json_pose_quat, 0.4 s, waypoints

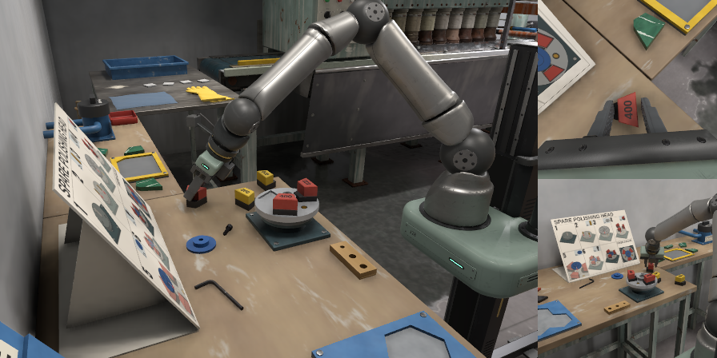R 629 -235 35, 42 -35 -84, -64 -76 0, 40. Base. Camera 842 655 471, -38 -83 -41, -91 41 1
{"arm": {"position": [0.629, -0.235, 0.035], "rotation": [0.097, 0.900, -0.329, 0.269], "gripper": 0.040}, "base": [0.000, 0.000, 0.000]}

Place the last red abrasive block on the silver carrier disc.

{"arm": {"position": [0.629, -0.235, 0.037], "rotation": [0.097, 0.899, -0.331, 0.269], "gripper": 0.000}}
